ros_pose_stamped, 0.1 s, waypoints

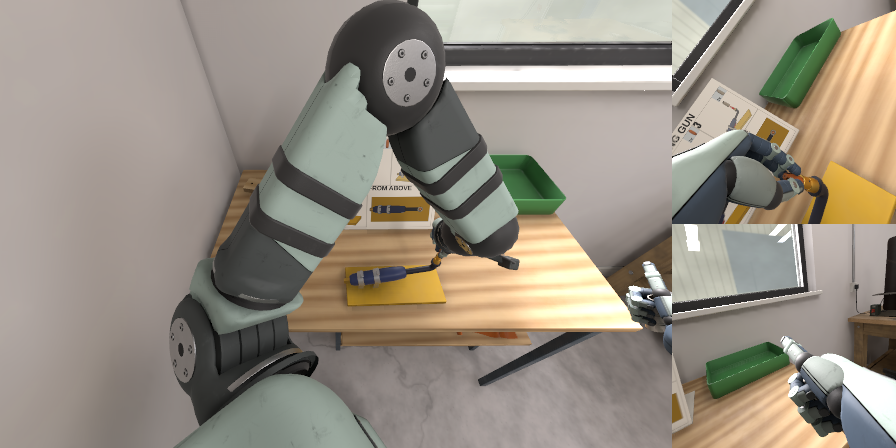R 596 -64 1071, 9 86 -51, 100 -6 7, 0, tips 55 80 67, 19 34 50, 5 31 48, -10 29 45. L 497 181 1007, 1 -1 -100, -81 -59 0, 1, tips 13 -33 105, 20 -46 105, 5 -46 105, -8 -34 52. Base. Head 52 49. Camera 102 60 1487, 41 52 -75, 78 -62 0
right_pose: {position: {x: 0.5956, y: -0.0639, z: 1.0714}, orientation: {x: -0.621, y: -0.607, z: -0.382, w: 0.315}}
right_gripper: {position: 0.0000}
right_thumb: {thumb_x: 0.0547, thumb_y: 0.0800, thumb_z: 0.0674}
right_index: {index_x: 0.0192, index_y: 0.0338, index_z: 0.0496}
right_middle: {middle_x: 0.0045, middle_y: 0.0307, middle_z: 0.0481}
right_ring: {ring_x: -0.0097, ring_y: 0.0286, ring_z: 0.0449}
left_pose: {position: {x: 0.4974, y: 0.1810, z: 1.0068}, orientation: {x: 0.892, y: -0.452, z: 0.005, w: 0.000}}
left_gripper: {position: 0.0011}
left_thumb: {thumb_x: 0.0130, thumb_y: -0.0325, thumb_z: 0.1045}
left_index: {index_x: 0.0204, index_y: -0.0461, index_z: 0.1052}
left_middle: {middle_x: 0.0052, middle_y: -0.0463, middle_z: 0.1051}
left_ring: {ring_x: -0.0080, ring_y: -0.0337, ring_z: 0.0520}
base: {forward: 0.0000, left: 0.0000, turn_left: 0.000}
head: {pan: 0.900, tilt: 0.850}

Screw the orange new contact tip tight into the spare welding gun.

right_pose: {position: {x: 0.5967, y: -0.0641, z: 1.0700}, orientation: {x: -0.619, y: -0.608, z: -0.382, w: 0.320}}
right_gripper: {position: 0.0008}
right_thumb: {thumb_x: 0.0541, thumb_y: 0.0803, thumb_z: 0.0675}
right_index: {index_x: 0.0196, index_y: 0.0374, index_z: 0.0472}
right_middle: {middle_x: 0.0044, middle_y: 0.0355, middle_z: 0.0450}
right_ring: {ring_x: -0.0099, ring_y: 0.0310, ring_z: 0.0415}
left_pose: {position: {x: 0.4999, y: 0.1841, z: 1.0068}, orientation: {x: 0.635, y: -0.772, z: 0.003, w: -0.004}}
left_gripper: {position: 0.0000}
left_thumb: {thumb_x: 0.0137, thumb_y: -0.0450, thumb_z: 0.1001}
left_index: {index_x: 0.0191, index_y: -0.0413, index_z: 0.1035}
left_middle: {middle_x: 0.0050, middle_y: -0.0409, middle_z: 0.1025}
left_ring: {ring_x: -0.0080, ring_y: -0.0337, ring_z: 0.0490}
base: {forward: -0.0002, left: 0.0007, turn_left: 0.000}
head: {pan: 0.898, tilt: 0.850}
